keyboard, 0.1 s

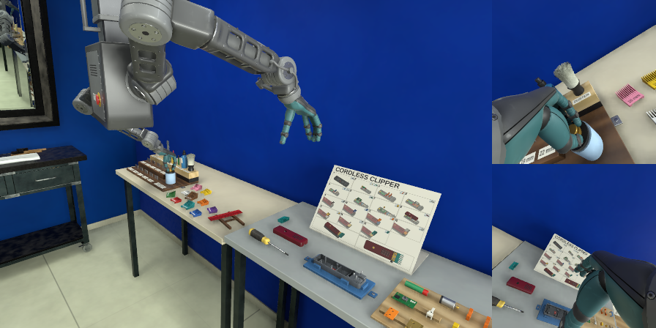R 165 195 907, 0 100 0, 83 0 55, 96, tips 15 -12 123, 21 106 124, 4 106 125, -13 107 122. L -426 568 1685, 4 100 3, -62 5 -78, 16, tips 14 -30 124, 24 -56 123, 3 -67 126, -10 -43 55. Base. Camera 1534, 1 30 95, 100 -3 0

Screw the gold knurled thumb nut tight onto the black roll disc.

L> z12 thumb 0 5 0 index 1 -6 1 middle 0 -4 0
